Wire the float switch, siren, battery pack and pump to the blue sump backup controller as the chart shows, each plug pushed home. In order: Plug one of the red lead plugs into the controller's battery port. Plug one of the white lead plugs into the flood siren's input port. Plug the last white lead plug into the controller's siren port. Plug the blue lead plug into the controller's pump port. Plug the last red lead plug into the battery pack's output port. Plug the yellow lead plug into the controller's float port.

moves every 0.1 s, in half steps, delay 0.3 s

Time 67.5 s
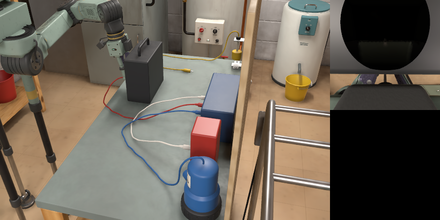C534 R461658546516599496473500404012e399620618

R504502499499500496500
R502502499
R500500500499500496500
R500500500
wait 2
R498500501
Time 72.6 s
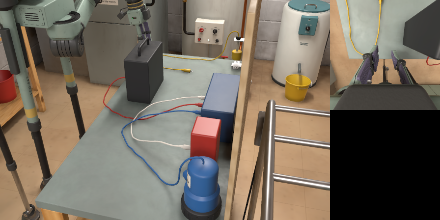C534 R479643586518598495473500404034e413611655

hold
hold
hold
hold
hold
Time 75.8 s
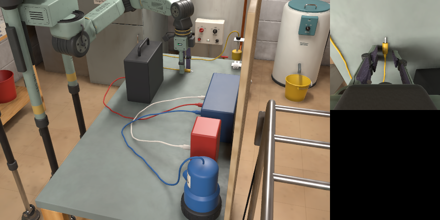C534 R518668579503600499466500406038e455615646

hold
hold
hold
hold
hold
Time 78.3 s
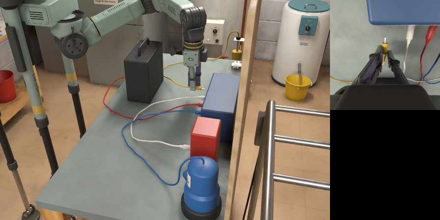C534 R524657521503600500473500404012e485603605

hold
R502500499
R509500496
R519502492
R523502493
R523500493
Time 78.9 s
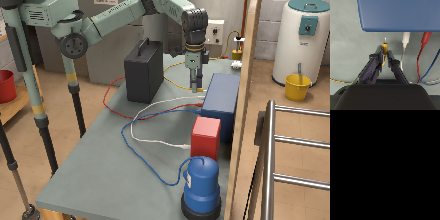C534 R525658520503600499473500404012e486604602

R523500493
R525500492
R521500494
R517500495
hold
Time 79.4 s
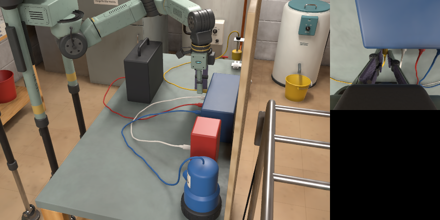C534 R531658518503600500473500404012e488605598

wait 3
R511500495
hold
hold
R502502499499500498500
R502500499497500497500
R500500500
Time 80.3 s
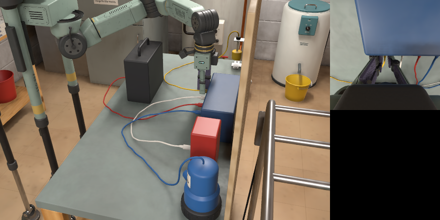C534 R532658518502600500473501404012e488605596

R497500499498500496500
hold
hold
R498500501498500501517
hold
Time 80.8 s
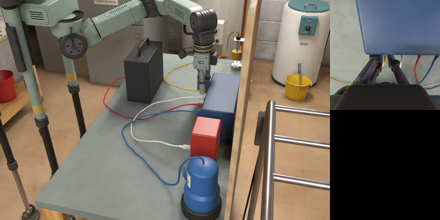C534 R532658518504600499474500404012e488605598

hold
hold
hold
hold
R500498500
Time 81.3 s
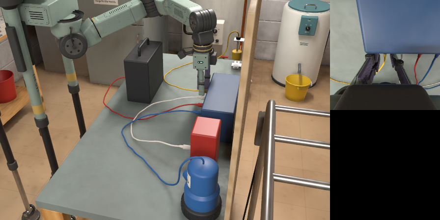C534 R532658518504600498474499404029e488605598

R497494499
R494486500500500500540
R490474502502502499540
R487462505502500499540
R481450506500500500540
R477444507500500500540
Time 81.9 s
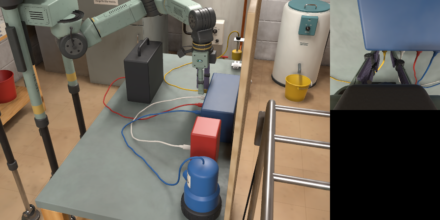C534 R531656518504600498473499404030e488605598

R475440508501500502533
R475438508
R473438507
R473442507
R476448505500500500500
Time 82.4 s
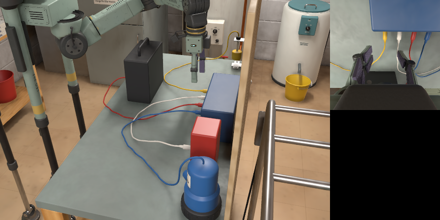C534 R525642519504600499473500404070e484598600

R481458506
R487472505
R492482501
hold
R500498500
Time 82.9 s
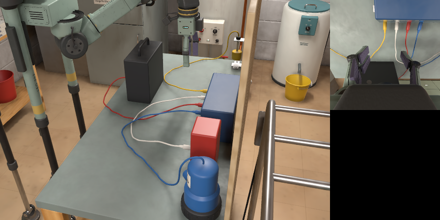C534 R519628521504600499473500404081e481591601

hold
hold
hold
hold
hold
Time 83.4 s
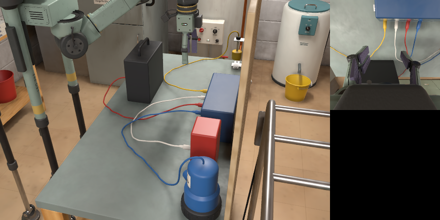C534 R519626521504600499473500404081e480590601

hold
hold
hold
hold
hold
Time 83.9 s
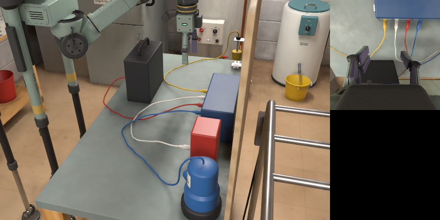C534 R519627521504600499473500404081e480590601

done
